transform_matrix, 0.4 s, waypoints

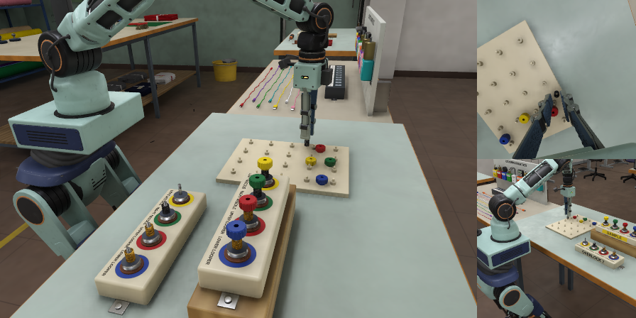R 597 153 920, 0 0 -100, 21 98 0, 22. Base. Camera 661 -720 1277, -26 85 -46, 96 27 -3
matrix: -0.977 0.214 0.002 0.597 0.214 0.977 0.000 0.153 -0.002 0.001 -1.000 0.920; gripper: 0.022
base: 0.000 0.000 0.000

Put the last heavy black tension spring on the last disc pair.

matrix: -0.977 0.214 0.003 0.599 0.214 0.977 0.001 0.153 -0.002 0.002 -1.000 0.897
